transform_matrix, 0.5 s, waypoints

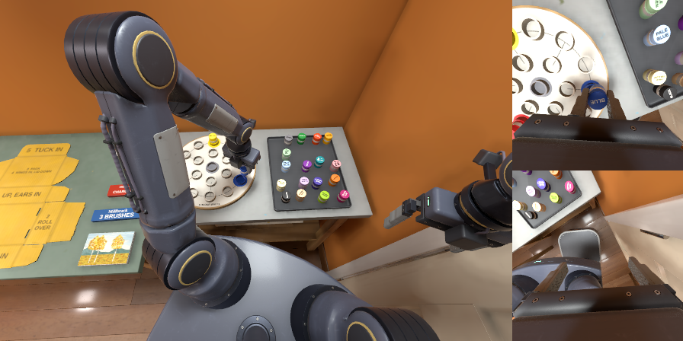R 261 -228 314, 0 0 -100, 0 -100 0, 110. L 395 216 96, 10 -2 -99, -11 -99 1, 31. Base. Head 22 58. Camera 35 26 729, 49 20 -85, 38 -93 0
right matrix: 1.000 0.000 -0.002 0.261 0.000 -1.000 0.002 -0.228 -0.002 -0.002 -1.000 0.314; gripper: 0.110
left matrix: 0.988 -0.112 0.104 0.395 -0.111 -0.994 -0.018 0.216 0.105 0.006 -0.994 0.096; gripper: 0.031
base: 0.000 0.000 0.000
head: 0.386 1.015

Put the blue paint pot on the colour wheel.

right matrix: 1.000 0.000 -0.001 0.262 0.000 -1.000 0.001 -0.229 -0.001 -0.001 -1.000 0.313
left matrix: 0.989 -0.105 0.105 0.381 -0.104 -0.994 -0.014 0.230 0.106 0.003 -0.994 0.067; gripper: 0.000
head: 0.385 1.014
